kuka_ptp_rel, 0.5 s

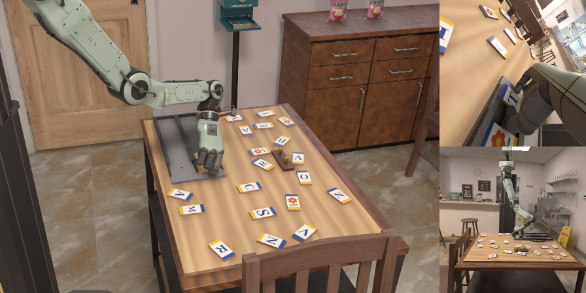R joints -44 28 47 -26 -107 116, 458 243 25, -25 -8 -97, 22 -97 3, 18, tips 22 30 128, 23 82 130, 9 54 78, -14 51 69. Torso joints 798. Base. Camera 470 -1107 944, 2 85 -52, 100 -1 1

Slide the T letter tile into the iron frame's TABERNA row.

PTP_REL {A1 -4.68, A2 9.58, A3 -18.02, A4 3.42, A5 5.90, A6 7.69}
GRIP(3.6)
SET_thumb({thumb_x -0.5, thumb_y 2.2, thumb_z -0.7})
SET_index({index_x 0.5, index_y -3.1, index_z -0.1})
SET_middle({middle_x -0.2, middle_y 0.0, middle_z -2.2})
SET_ring({ring_x 0.0, ring_y 1.0, ring_z -2.2})
SET_torso({t1 2.0})
